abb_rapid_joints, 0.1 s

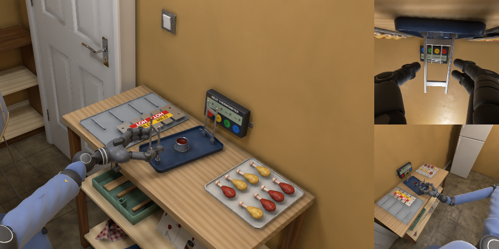R joints 76 62 -111 134 39 -36 -32, 749 -136 97, 88 47 -4, -47 88 1, 76, tips 0 -50 176, 15 49 178, -15 49 178. Torso joints 575. Base. Camera 700 -1428 1103, 11 81 -58, 99 -9 6
MoveAbsJ [75.7,62.3,-110.6,134.0,39.3,-35.9,-32.5], vmax, fine, tool0;
g_MoveTo 76.3;
Set_thumb [0.0,-49.7,176.4];
Set_index [15.2,49.2,178.1];
Set_middle [-15.2,48.9,178.1];
Set_torso [575.4];
Set_base [0.0,0.0,0.0];

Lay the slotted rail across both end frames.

MoveAbsJ [77.0,64.9,-110.9,135.8,36.1,-34.1,-33.0], vmax, fine, tool0;
g_MoveTo 87.4;
Set_thumb [0.0,-58.7,176.4];
Set_index [15.2,58.2,178.1];
Set_middle [-15.2,57.9,178.1];
Set_base [0.0,0.1,0.0];
